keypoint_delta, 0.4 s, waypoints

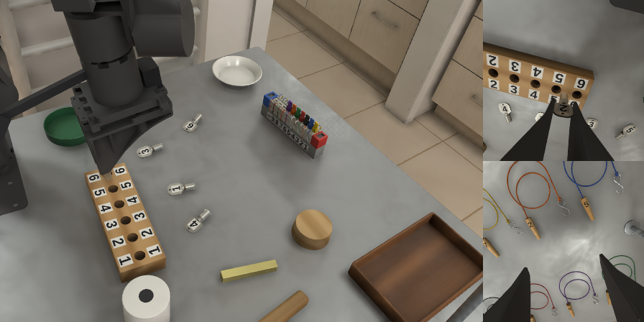R 281 391 81, -3 100 2, -44 -3 90, 75. L -125 442 408, 16 99 -2, -47 9 88, 19. Camera 1369, 8 72 69, 99 -11 0

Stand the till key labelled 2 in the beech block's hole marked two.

R500500500 L544492434490500492483502498
